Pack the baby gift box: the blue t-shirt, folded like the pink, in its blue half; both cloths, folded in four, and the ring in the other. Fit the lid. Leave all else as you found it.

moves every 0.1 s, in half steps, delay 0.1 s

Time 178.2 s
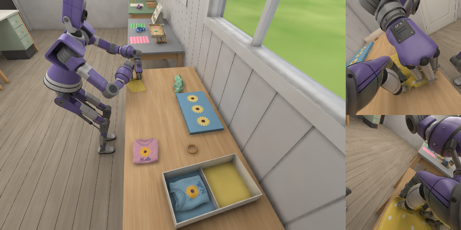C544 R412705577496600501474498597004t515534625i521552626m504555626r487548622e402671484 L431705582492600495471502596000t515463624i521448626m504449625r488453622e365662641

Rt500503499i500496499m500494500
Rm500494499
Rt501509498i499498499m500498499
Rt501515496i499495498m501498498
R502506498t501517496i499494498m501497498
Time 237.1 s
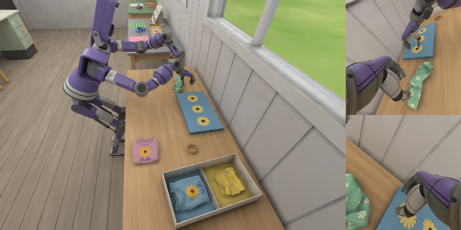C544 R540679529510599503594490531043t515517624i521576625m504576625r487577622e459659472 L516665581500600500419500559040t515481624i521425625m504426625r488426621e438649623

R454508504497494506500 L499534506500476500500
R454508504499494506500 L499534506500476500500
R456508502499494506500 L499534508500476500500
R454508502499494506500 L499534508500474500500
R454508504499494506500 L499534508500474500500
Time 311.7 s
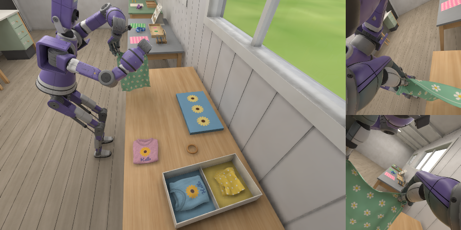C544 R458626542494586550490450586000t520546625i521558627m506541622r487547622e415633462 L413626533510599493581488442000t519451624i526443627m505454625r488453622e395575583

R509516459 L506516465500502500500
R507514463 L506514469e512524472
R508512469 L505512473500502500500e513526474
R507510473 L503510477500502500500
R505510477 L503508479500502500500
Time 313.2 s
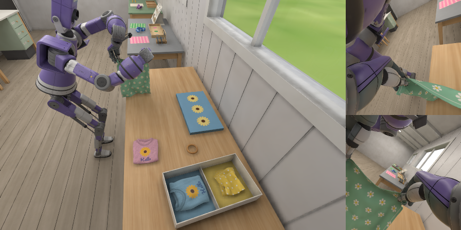C544 R461632527494586550490450586000t520546625i521558627m506541622r487547622e411635454 L415632520509599494579489440000t519451624i526443627m505454625r488453622e399582570

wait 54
R501498504 L500498502
R499498508 L499498506500502500500
R500496514 L498496512
R501496520e505492505 L496496519
R499496526 L495496525
R498498531 L496498529500502502500
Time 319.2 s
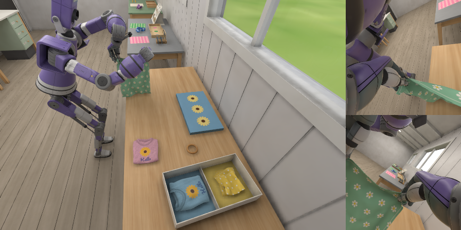C544 R461631529494587550489450586000t520546625i521558627m506541622r487547622e412635455 L415631522509599494579489439000t519451624i526443627m505454625r488453622e399581573

R497498537 L494498533e496490531
R497500541 L495502537
R496508545 L493508541500502500500
R494520547 L492520545
R494532549 L492530547502502502500
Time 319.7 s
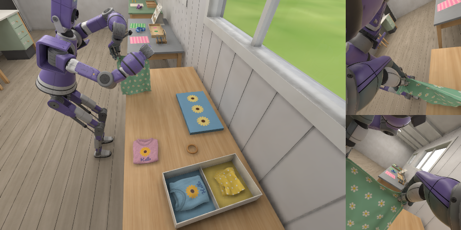C544 R461631539494587550489450586000t520546625i521558627m506541622r487547622e414634461 L413632531508599493578489438000t519451624i526443627m505454625r488453622e398580582

R492540549 L494538547e498512543
R492544549 L492544547502502502500
R492542547 L492542545500502502500
R492542545 L494542543500504502500
R492546545 L494544543502504502500e492506533
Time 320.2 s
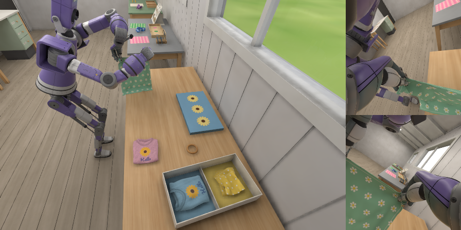C544 R459641552494587550489450586000t520546625i521558627m506541622r487547622e413640467 L411641544507600494577491437000t519451624i526443627m505454625r488453622e398585594

R494546543 L494546543502504502500e489496528
R492548543 L494546543502504502500e490500530
R494544543 L493544541
R492544543 L494544543502502502500
R493546541 L494544543503502504500
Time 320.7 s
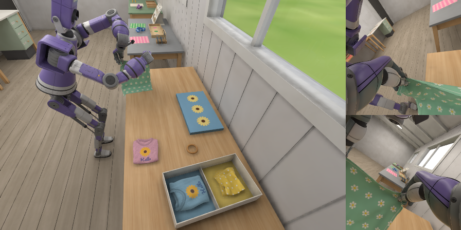C544 R457653564494586550489450586000t520546625i521558627m506541622r487547622e412645475 L410654555506600496575493434000t519451624i526443627m505454625r488453622e396587603

R493542541 L493542541503502504500
R494540543 L492542543503502504500
R493538541 L493538541502502502500e491512527
R493536541 L493534539502502502500
R493532539 L495530537502502502500
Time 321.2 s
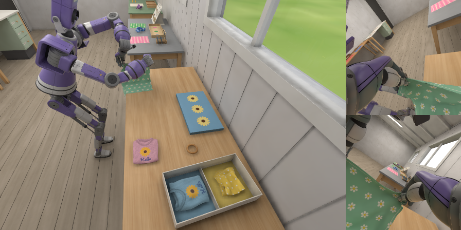C544 R455665576494586550490450586000t520546625i521558627m506541622r487547622e410649483 L408665567503600497574496433000t519451624i526443627m505454625r488453622e394593611

R493528537 L495528537503502504500
R494526533e497496525 L494526535
R496520529 L494520529502502502500
R497514523 L497514523
R496512517 L498512516
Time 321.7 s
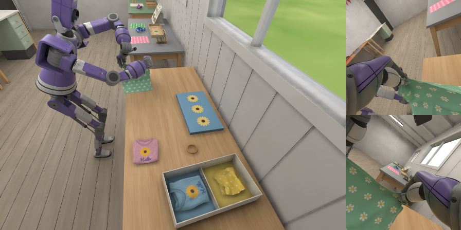C544 R454672585494586550490450586000t520546625i521558627m506541622r487547622e409650491 L406672576501600499573499432000t519451624i526443627m505454625r488453622e392597616

R499506510 L497506510502500500500
R499502506 L499502506
L500500502
hold
hold
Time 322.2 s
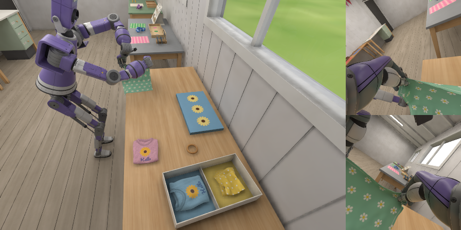C544 R453674588494586550490450586000t520546625i521558627m506541622r487547622e409650493 L406674579501600500573500432000t519451624i526443627m505454625r488453622e391598618

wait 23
R501500496 L501500494
R505500491 L504500487
R506500483498498500500 L505500479500502502500
R507500477 L507500473
R510500470498496500500 L509500464500502500500
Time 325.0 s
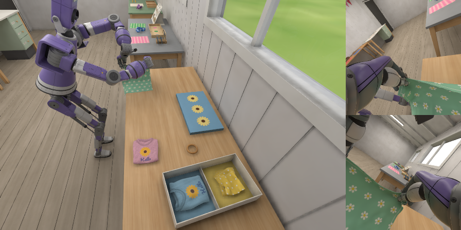C544 R454674585494587549489450586000t520546625i521558627m506541622r487547622e409650492 L407674576500600500573500431000t519452624i525443627m505454625r488453622e393598616

R510500468 L511500460e518500467
R512500466498496500500 L511500458500502500500e519498461
R511502464 L511502458
R511504462498496500500 L510506456498502500500
R509510462496496501500 L511510458
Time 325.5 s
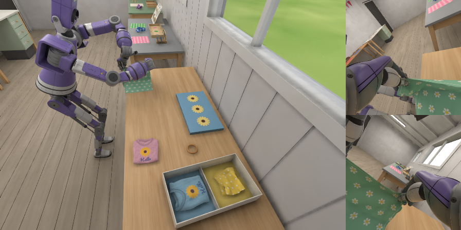C544 R457674576492588548486452586000t520546625i521558627m506541622r487547622e410649488 L410674565500600500572500430000t519451624i525443627m505454625r488453622e397599606

R509514462496496499500 L511514458500502498500
R511518462496496499500 L511518458
R509520462496496499500 L511520458500502500500e515514458
R509520462 L511520458e513512458
R511524460496498501500 L511524458500502500500e512514454
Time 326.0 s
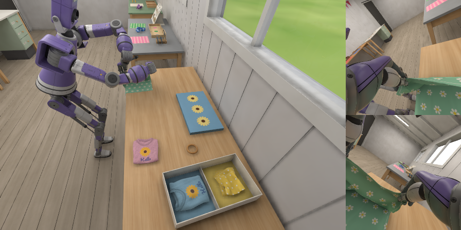C544 R459678566492589544483455587000t520546625i521558627m506541622r487547622e410649484 L412678554500600500571500429000t519451624i525443627m505454625r488453622e402603596

R511526462496496501500 L509528461e510518456
R508526469496496499500 L508526467500502498500e507522465
R507524473 L509524473e505520473
R505520477498498500500 L505520477498502500500
R504514483498498500500 L504514485
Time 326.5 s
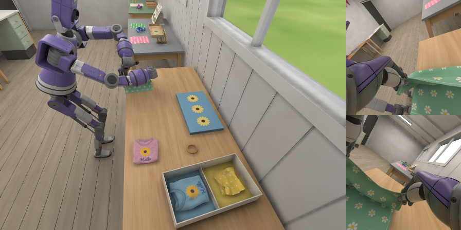C544 R461685557491590542481457588000t520546625i521558627m506541622r487547622e410649481 L415685545500600500570500428000t519451624i525443627m505454625r488453622e404608586

R503506494 L501506492500502500500
hold
L500500500
hold
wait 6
R499506494 L499504496
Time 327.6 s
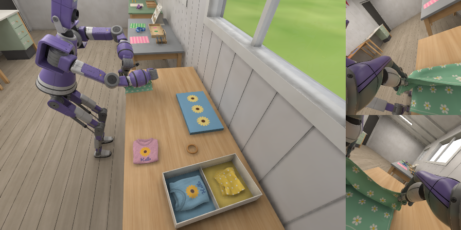C544 R462686556491591541480458588000t520546625i521558627m506541622r487547622e410649482 L415686543500600500569500428000t519451624i525443627m505454625r488453622e404609583

R501512490 L501510492
R502518484502502500500 L502518484
R503522479 L503524479498502498500e502526484
R503526477502504502500 L501528478e500538486
R503528477502504502500 L501528478498502498500e498546486
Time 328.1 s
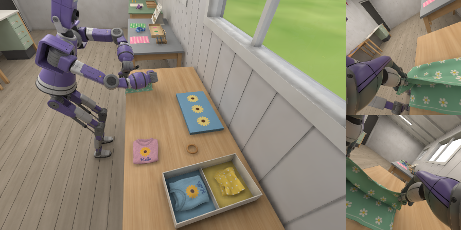C544 R462690552491590542481457588000t520546625i521558627m506541622r487547622e410650480 L415691540500600499569499427000t519451624i525443627m505454625r488453622e404613580

R503528479504504499500 L503528479e496548486
R501528480 L504530481500502498500e494546487
R502530482502504502500 L502530482500502498500e492544489
R504526483 L502528484498502498500e492540489
R502526486502504500500 L502526488498502498500e493534491
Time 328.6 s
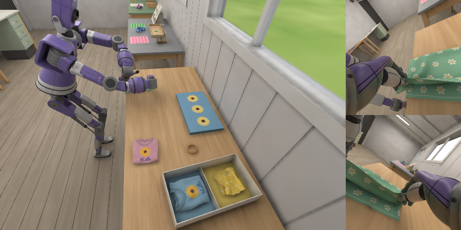C544 R463698547492589545485454588000t520546625i521558627m506541622r487547622e408653478 L416698535501600499568498426000t519451624i525443627m505454625r488453622e403625577

R501520490 L503522490e493528491
R501516492502502500500 L501518492500502498500e495522493
R501510496 L499512494e496518497
R500506498 L500506498
hold
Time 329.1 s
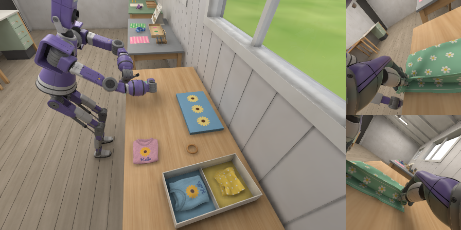C544 R463702545493588546486453587000t520546625i521558627m506541622r487547622e407654478 L416703532502600498567497425000t519451624i525443627m505454625r488453622e402632575

hold
hold
hold
hold
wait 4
R501500494500504500500 L501502494
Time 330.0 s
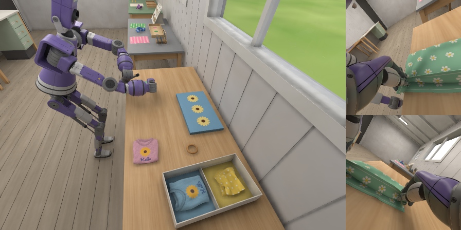C544 R463702545493588546486453587000t520546625i521558627m506541622r487547622e407654478 L416703532502600498567497425000t519451624i525443627m505454625r488453622e401633575

R502502488500506500500 L502502488498502498500e497512492
R504504483500508500500 L504502483e494516489
R504502483500510500500 L504502483e494514485
R502502484500508500500 L504504483
R502502486500508502500 L502504486498502498500
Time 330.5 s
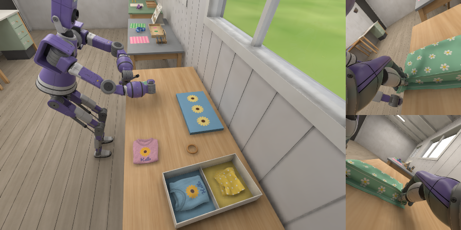C544 R464703541496589546492453588000t520546625i521558627m506541622r487547622e405656474 L417703529503600497566495425000t519451624i525443627m505454625r488453622e400635572

R501502492
hold
hold
hold
hold
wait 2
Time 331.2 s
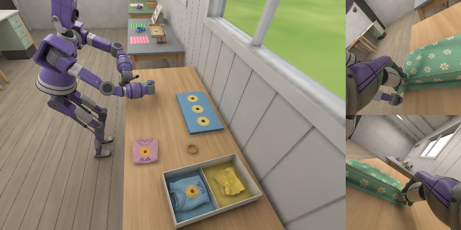C544 R464703540497588547494453588000t520546625i521558627m506541622r487547622e404658472 L417704527504600496565494424000t519451624i525443627m505454625r488453622e400635571

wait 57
R503500496 L504500497
R507500491500502498500 L505500493
R510500487500504498500 L509500491
R512500482500506500500 L513500488
R514500480500506500500 L512500486500500498500
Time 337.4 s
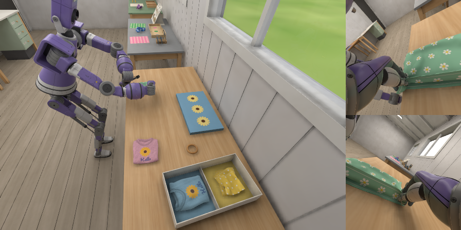C544 R466703537498588547496453588000t520546625i521558627m506541622r487547622e404657471 L419704526504600496565494425000t519451624i525443627m505454625r488453622e400635569

R516500480500506500500 L512500486
R516500480500506500500 L513500488
R516500480500506500500 L513500488498500498500
R510500485500506500500 L511500491
R507500489 L507500493
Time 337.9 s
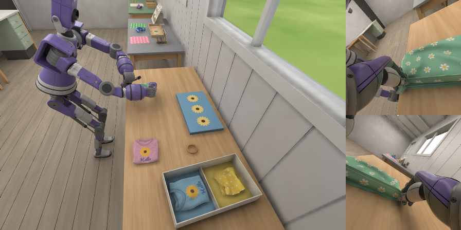C544 R470703532500588547501453588000t520546625i521558627m506541622r487547622e404656470 L422704523505600495565493425000t519451624i525443627m505454625r488453622e400635564

R503502494 L503500496
hold
hold
L500500500
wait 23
Rt499531484i499478491m499498499r500501500 Lt500471485i494522490m500507495r500499500
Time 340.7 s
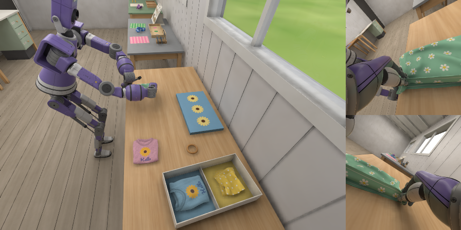C544 R470703531501588547502453588000t520546625i521558627m506541622r487547622e404656469 L423704522505600495565493425000t519451624i525443627m505454625r488453622e399635563

Rt497516492i500487494m499507501r500507501 Lt498486493i495512494m499498498r499493501
R500498498t496493499i501502498m499516504r500513501 Lt496510499i496497498m498484501r500487501
Rt496480500i502512499m499527504r499520500 Lt495525501i498489499m497477502r499477502
Rt495479500i500511499m500522503r500517500 Lt496525501i498489499m498478502r500483500
Rt497482500i500509499m500515501r500510499 L500500498t498519500i499491499m499488500r500491499
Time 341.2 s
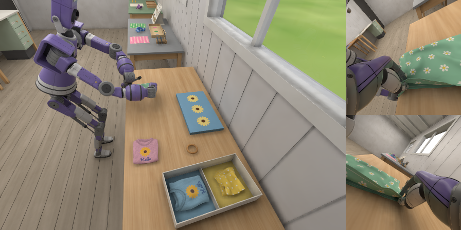C544 R470703531501588547502453588012t516535624i521565626m504561625r487564622e404656469 L423704522505600495565493425015t516466624i521436626m504436626r487435623e399635563

Rt499492500i500502500m500506501 Lt499506499i500497499m500497499
Rt500497500m500502500 Lt500501500
Ri500499500 Li500501500m500501500
Lm500501500
hold
L500498500
R502500500
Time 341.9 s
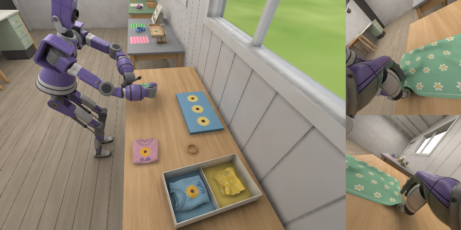C544 R470703531501588547502453588030t515524624i521569625m504569625r487570622e404656469 L423704522505600495565493425030t515476624i521431625m504431625r487430622e399635563

R502500498 L502498498
R500498498t501500501
R500498498
R501498496t500501500 L499498496
R503496490 L500496488
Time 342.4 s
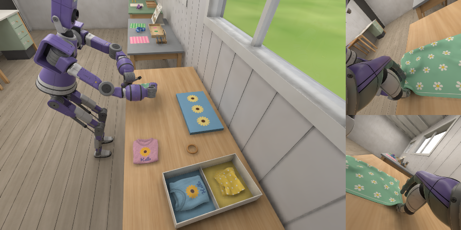C544 R470703531501588547502453588030t515524625i521569625m504569625r487570622e404656469 L423703521505600495565493425030t515476624i521431625m504431625r487430622e399635562

R504494481 L504492481
R503492477t500499500 L503492479
R503492477 L503492479
R503492479 L503492479
R504486481 L504488481
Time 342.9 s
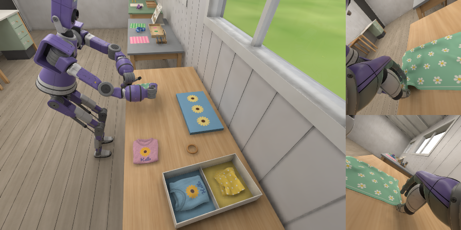C544 R471701526501588547502453588030t515524624i521569625m504569625r487570622e404655466 L423702517505600495565493425030t515476624i521431625m504431625r487430622e399634557

R502474482498504500500 L502474488500494498500
R500462484498506500500e490498457 L501460494498490498500
R498454484498506500500 L501454496498488498500
R498454486498506500500 L500456498498488498500
R500454486496506501500 L500454498498486498500
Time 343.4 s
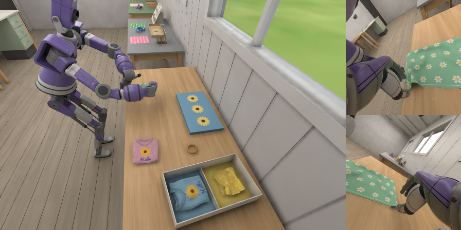C544 R471693521502589545505454589030t515524624i521569625m504570625r487570622e403654458 L424694514506600494569491429030t515476624i521431625m504431625r487430622e399631556

R500460488498506500500 L499462496498488498500e508478511
R501476492 L500478498
hold
hold
hold
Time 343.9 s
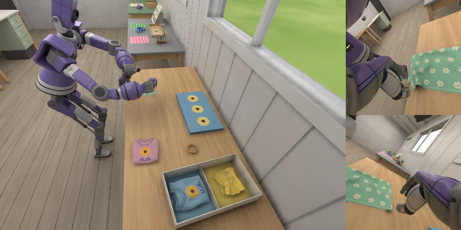C544 R471686519504590544508456589030t515524624i521569625m504570625r487570622e402653453 L424686513508599493575489434030t515476624i521431625m504431625r487430622e401627559

hold
R500498498t500496500i500504500m500504500r500504500 L501498504500496500500t500504500i500495500m500496500r501496500
R499496494t500492500i500508500m500508500r500508500 L499494508500490502500t500508500i500492500m500492500r501492500
R501492492 L498490512502486502500
R500490488500502500500 L496488515502482502500e506490515
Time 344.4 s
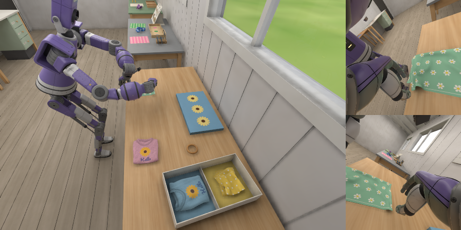C544 R471685518504590544508456589041t515519625i521575625m504575625r487576622e402653453 L424685514508600494578490438041t515481624i521425625m504425625r488424622e401627560

R500488484500504500500 L497484521503478504500e507480523
R498488482 L497480525503474506500e506484529
R495486480500504500500 L496478529503468506500e507492535
R493484479 L496476533503464506500e508488543
R491482477502504500500 L496476533501464506500e506482548
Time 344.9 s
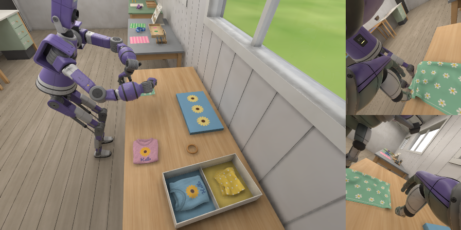C544 R471682513506590544511456589046t515516624i521577625m504577625r487578622e400652449 L423680521505600498591494458046t515484624i521423625m504423625r488422622e403623567

R491484479502504500500 L494478533501462508500e504486548
R489486479502506500500 L494480533501462508500e501492550
R487488479502506502500 L494482533501464508500e500490548
R486488482502506500500 L496482533501464508500e499484551
R484488484502506500500 L496484535501462508500e497488553
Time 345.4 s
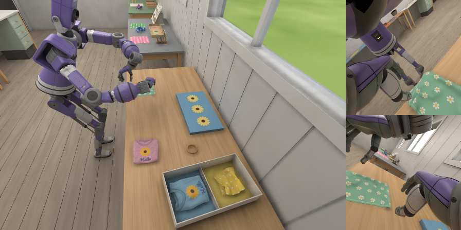C544 R468677508508589545515454588046t515516624i521577625m504577625r487578622e396652442 L421675530499600500600501491046t515484624i521423625m504423625r488422622e404620580

R482490486502504500500 L494486533499464508500e493498555
R484492486502506500500 L494486535499464508500e489502558
R480496488502506500500 L494490535499462508500e487504558
R481494490502506500500 L494494535497462508500e485504558
R477496493502506500500 L493496535497462508500
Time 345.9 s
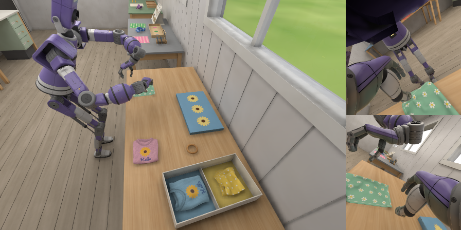C544 R463675504511588546520453586046t515516624i521577625m504577625r487578622e390653435 L420671539493600498596507525046t515484624i521423625m504423625r488422622e402619595

R475498493502506500500 L493496535497464508500
R471498492504506499500 L491494538497464506500
R467498492504508499500 L491494539495464507500
R463498493504508499500 L489496540495464507500
R462498491504508499500 L489496540495464507500
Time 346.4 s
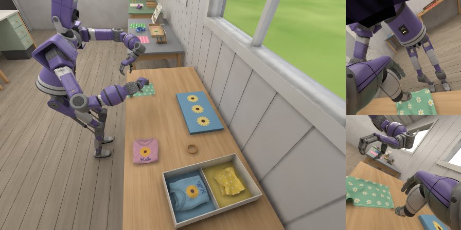C544 R456674503515587547525451583046t515516624i521577625m504577625r487578622e381653428 L418670548488599492582515556046t515484624i521423625m504423625r488422622e395621612

R459500491506508499500e457486465 L489496540495462507500
R459500491506508499500 L487498538493462507500
R457500492506508499500 L487498536493464507500
R455500492506508499500 L486498534493464505500
R457498492504508497500 L486498530493464505500
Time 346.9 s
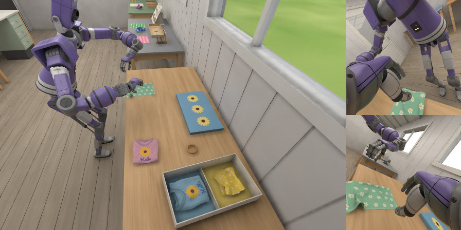C544 R445674500519585550531447579046t515516624i521577625m504577625r487578622e369649419 L414669558487597482557523579046t515484624i521423625m504423625r488422622e383623628

R457500492504508497500 L485498526493462505500
R459500493506508497500 L487500522492462503500
R459500493506508499500 L488500516492464503500
R461502493504508499500 L487500512490464503500
R463504495504508497500 L487502508490464501500
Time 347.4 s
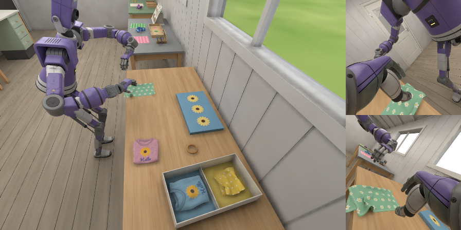C544 R434674498525582552536443574046t515516624i521577625m504577625r487578622e357644412 L411669563491595471527530592046t515484624i521423625m504423625r488422622e368624641

R463504497504508497500 L487506506490462501500
R464506499504508497500e464486489 L484508504490464501500e443494528
R464508501504508497500e465490493 L484512504490464499500
R462510503504508499500e461498497 L482514504490462499500
R462512505504508499500e458506501 L480516503490462499500
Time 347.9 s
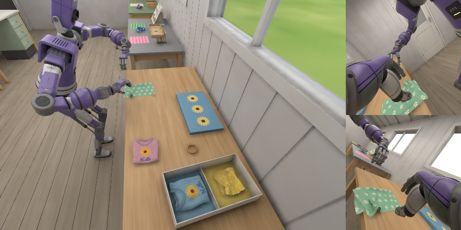C544 R424675498531579552540439568046t515516624i521577625m504577625r487578622e347640409 L408671564503592462494538592046t515484624i521423625m504423625r488422622e353624649

R462514505504508497500e458508503 L478518501492464497500
R463514507504508497500e456510506 L478520501492464497500
R463516507504508497500e457512508 L478522501490464497500
R463518509504508497500e455514510 L478522501489464495500
R463518509504508497500e453516514 L476524499491464495500
